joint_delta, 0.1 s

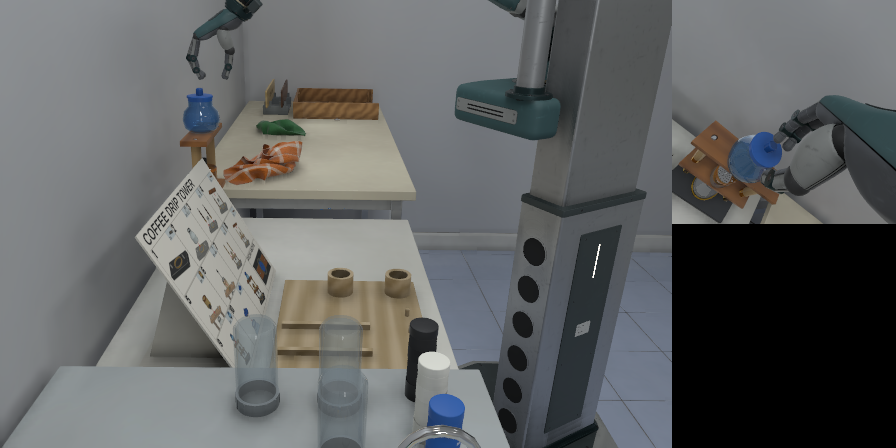R joints -62 50 59 34 0, 403 664 422, 0 0 -100, 47 88 1, 36, tips 15 21 124, 24 73 126, 7 72 125. Torso joints 753. Base. Camera -892 1080 600, 81 -46 -37, -49 -87 2

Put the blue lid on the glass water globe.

R501414637453502499t500499499i500500500 B500500500
